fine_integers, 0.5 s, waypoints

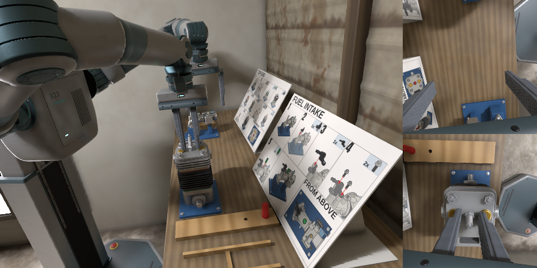R 547 -84 192, 0 0 -100, -99 -12 0, 30. L 547 197 223, 0 -1 -100, -97 -25 0, 126. Base. Camera 730 -701 493, -21 89 -39, 98 18 -13
54749,-8435,19151,-23513,20789,-35,3009,54678,19744,22273,24779,-19269,84,12582,0,0,0

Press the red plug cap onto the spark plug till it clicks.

54897,-8510,23481,-23487,20817,-22,3008,54666,19754,22271,24779,-19269,84,12581,-1,-3,1
